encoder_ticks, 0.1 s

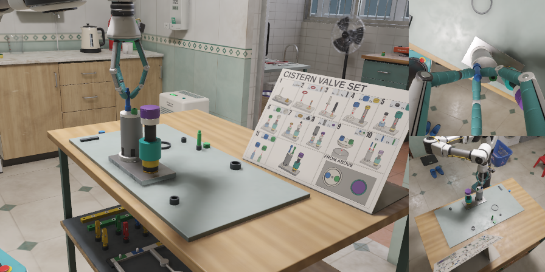R joints 63 101 -54 124 -83 93 -49, 312 -415 1005, 2 -2 -100, -28 -96 1, 6, tips 0 -9 198, 9 6 199, -7 4 198. Torso joints 349. Base. Camera -410 -1215 1240, 76 57 -31, 61 -80 3
2768,3199,1432,3460,1103,3101,1493,6,0,-9,198,9,6,199,-7,4,198,349,0,0,2048

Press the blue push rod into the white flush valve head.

2769,3198,1435,3459,1106,3105,1493,16,0,8,192,-13,-7,189,14,-8,188,349,0,0,2048
